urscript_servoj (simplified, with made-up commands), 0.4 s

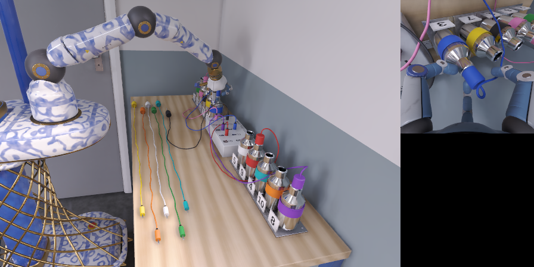R joints 0 59 18 64 18 35 -60, 732 211 139, 33 48 -81, 49 65 58, 50, tips 0 -26 132, 30 42 137, -19 11 133. Torso joints 557. Base. Camera 319 -914 559, 25 85 -47, 97 -25 6
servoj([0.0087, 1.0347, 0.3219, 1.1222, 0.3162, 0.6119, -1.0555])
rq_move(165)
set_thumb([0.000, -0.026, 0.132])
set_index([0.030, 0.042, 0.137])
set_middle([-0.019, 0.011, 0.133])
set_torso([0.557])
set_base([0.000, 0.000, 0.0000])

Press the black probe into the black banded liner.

servoj([-0.0068, 1.0555, 0.3237, 1.0974, 0.3206, 0.6019, -1.0475])
rq_move(220)
set_thumb([0.000, -0.016, 0.134])
set_index([0.018, 0.013, 0.133])
set_base([0.000, 0.000, -0.0003])
